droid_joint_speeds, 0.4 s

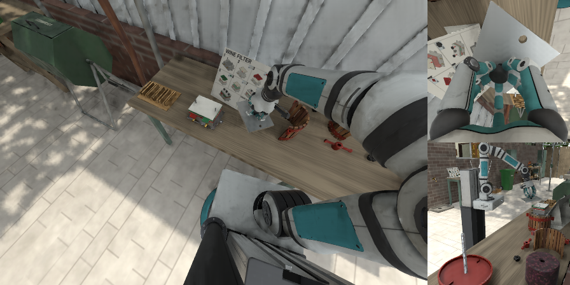R joints -19 -8 131 -1 40 -80, 461 140 249, 28 9 -95, -18 98 4, 30, tips 0 -23 146, 23 -7 147, 14 19 146, -13 18 146, -22 -7 146. Torso joints 614. Base. Camera 0 205 778, 42 13 -90, 29 -96 0

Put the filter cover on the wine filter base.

[-0.39, 0.37, -0.38, 0.00, -0.04, -0.19, 0.90, 0.000, 0.000, 0.000, 0.000, 0.000, 0.000, 0.000, 0.000, 0.000, 0.000, 0.000, 0.000, 0.000, 0.000, 0.000, 0.000, 0.000, 0.000, 0.000]
